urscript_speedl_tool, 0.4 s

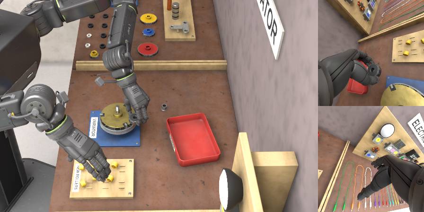R -155 893 712, 0 100 0, 92 0 -39, 81, tips 13 -10 103, 18 89 104, 3 90 105, -11 90 102, -24 88 86. L -62 1099 1071, -1 100 1, -67 -1 74, 36, tips 12 -15 104, 20 -64 105, 5 -63 105, -8 -34 48, -18 -34 44. Base. Camera 1235, 1 70 71, 100 -1 0

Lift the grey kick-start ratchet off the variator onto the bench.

speedl(in_tool([0.000, 0.000, 0.000, 0.00, 0.00, 0.00]), a=5) # right
rq_move(0) # right
set_thumb([0.000, 0.000, 0.000]) # right
set_index([0.000, 0.000, 0.000]) # right
set_middle([0.000, 0.000, 0.000]) # right
set_ring([0.000, 0.000, 0.000]) # right
set_little([0.000, 0.000, 0.000]) # right
speedl(in_tool([0.005, -0.130, 0.165, 0.00, 0.00, 0.00]), a=5) # left
rq_move(189) # left
set_thumb([0.000, 0.000, 0.000]) # left
set_index([0.000, 0.000, 0.000]) # left
set_middle([0.000, 0.000, 0.000]) # left
set_ring([0.000, 0.000, 0.000]) # left
set_little([0.000, 0.000, 0.000]) # left
set_base([0.000, 0.000, 0.000])
